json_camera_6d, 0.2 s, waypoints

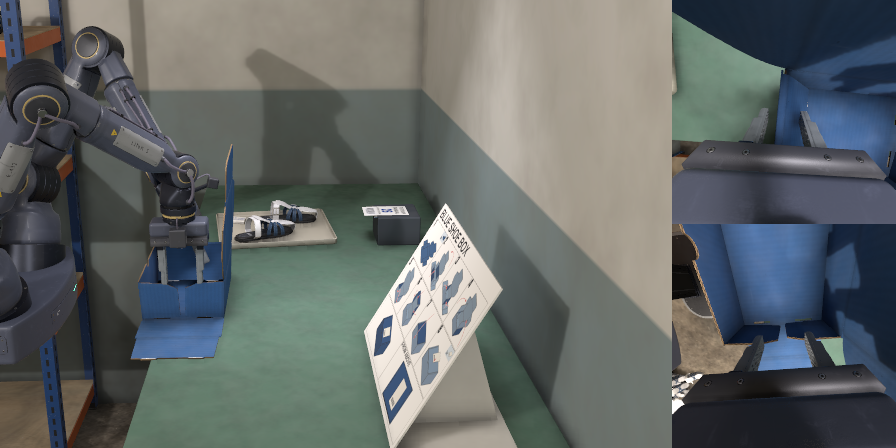R -308 106 1694, 0 95 31, 100 -2 7, 59. L -298 68 1917, 37 88 31, 7 30 -95, 44. Base. Camera 1517, 0 -95 -31
{"right": {"position": [-0.308, 0.106, 1.694], "rotation": [-0.074, -0.306, 0.949, 0.997, -0.022, 0.071], "gripper": 0.059}, "left": {"position": [-0.298, 0.068, 1.917], "rotation": [0.925, -0.378, -0.048, 0.074, 0.300, -0.951], "gripper": 0.044}, "base": [0.000, 0.000, 0.000]}

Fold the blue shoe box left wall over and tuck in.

{"right": {"position": [-0.309, 0.113, 1.695], "rotation": [-0.075, -0.305, 0.949, 0.997, -0.018, 0.073], "gripper": 0.060}, "left": {"position": [-0.299, 0.097, 1.927], "rotation": [0.928, -0.370, -0.050, 0.070, 0.305, -0.950], "gripper": 0.000}, "base": [0.000, 0.000, 0.000]}
